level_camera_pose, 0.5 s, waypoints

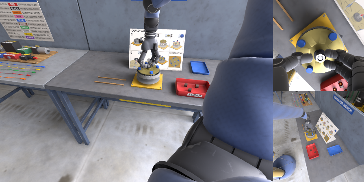R 75 368 709, 0 100 0, 76 0 65, 27, tips 0 -25 158, 15 24 160, -15 24 161. Base. Head -43 39. Camera 483, 0 63 78, 100 0 0
R519592427500600500576500565027t500500500i500500500m500500500 B500500500 E500500

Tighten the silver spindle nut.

R519592427499600500576500565013t500506500i500494500m500491499
